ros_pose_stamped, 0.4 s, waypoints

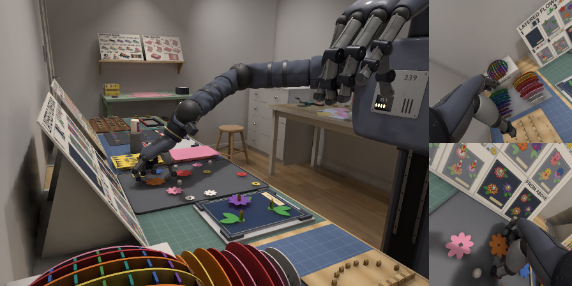R 662 -330 9, 0 0 -100, 99 -15 0, 34, tips 16 13 110, 15 81 111, 6 44 74, -9 40 66, -21 39 59. L 563 206 315, 0 0 -100, -100 0 0, 96, tips 15 12 123, 21 -106 124, 4 -106 125, -13 -107 122, -28 -104 102. Base. Camera 896 445 345, -46 -85 -26, -88 48 2
right_pose: {position: {x: 0.6621, y: -0.3305, z: 0.0093}, orientation: {x: 0.759, y: 0.651, z: -0.001, w: 0.001}}
right_gripper: {position: 0.0339}
right_thumb: {thumb_x: 0.0155, thumb_y: 0.0132, thumb_z: 0.1102}
right_index: {index_x: 0.0151, index_y: 0.0806, index_z: 0.1106}
right_middle: {middle_x: 0.0065, middle_y: 0.0436, middle_z: 0.0740}
right_ring: {ring_x: -0.0095, ring_y: 0.0402, ring_z: 0.0660}
right_little: {little_x: -0.0209, little_y: 0.0389, little_z: 0.0593}
left_pose: {position: {x: 0.5633, y: 0.2059, z: 0.3149}, orientation: {x: 0.707, y: -0.707, z: 0.000, w: 0.000}}
left_gripper: {position: 0.0960}
left_thumb: {thumb_x: 0.0150, thumb_y: 0.0120, thumb_z: 0.1231}
left_index: {index_x: 0.0211, index_y: -0.1057, index_z: 0.1242}
left_middle: {middle_x: 0.0040, middle_y: -0.1062, middle_z: 0.1253}
left_ring: {ring_x: -0.0126, ring_y: -0.1069, ring_z: 0.1215}
left_little: {little_x: -0.0282, little_y: -0.1044, little_z: 0.1022}
base: {forward: 0.0000, left: 0.0000, turn_left: 0.000}

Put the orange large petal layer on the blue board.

right_pose: {position: {x: 0.6620, y: -0.3308, z: 0.0031}, orientation: {x: 0.764, y: 0.645, z: -0.001, w: 0.001}}
right_gripper: {position: 0.0338}
right_thumb: {thumb_x: 0.0147, thumb_y: 0.0129, thumb_z: 0.1104}
right_index: {index_x: 0.0145, index_y: 0.0803, index_z: 0.1109}
right_middle: {middle_x: 0.0057, middle_y: 0.0438, middle_z: 0.0734}
right_ring: {ring_x: -0.0095, ring_y: 0.0404, ring_z: 0.0661}
right_little: {little_x: -0.0216, little_y: 0.0385, little_z: 0.0596}
left_pose: {position: {x: 0.5635, y: 0.2061, z: 0.3147}, orientation: {x: 0.707, y: -0.707, z: 0.000, w: 0.000}}
